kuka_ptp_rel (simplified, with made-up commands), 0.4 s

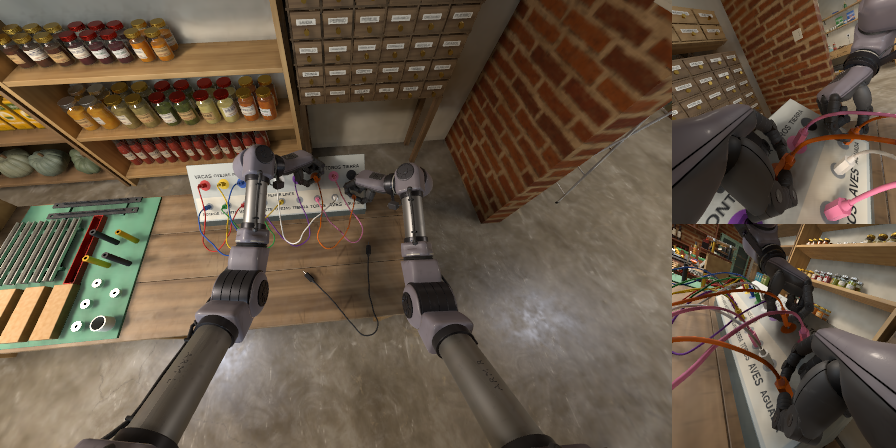R joints 41 -4 64 50 -79 -48, 650 -58 897, -1 42 -91, 55 76 34, 1, tips 15 35 108, 22 58 109, 5 45 63, -12 43 56, -28 41 50. L joints 47 -4 63 46 -75 -37, 692 62 947, 2 -44 -90, -68 65 -34, 2, tips 16 -33 109, 22 -57 110, 5 -45 63, -12 -43 56, -28 -41 50. Torso joints 444. Base. Head 0 63. Camera 223 0 1538, 45 0 -89, 0 -100 0

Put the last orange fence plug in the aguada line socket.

R: GRIP(0.0)
R: SET_index({index_x 0.0, index_y -1.0, index_z -1.2})
L: PTP_REL {A1 -0.59, A2 -0.51, A3 0.38, A4 -1.56, A5 1.79, A6 -1.34}
L: GRIP(0.0)
L: SET_thumb({thumb_x 1.1, thumb_y -7.6, thumb_z -5.2})
L: SET_index({index_x 0.0, index_y 6.3, index_z -5.4})
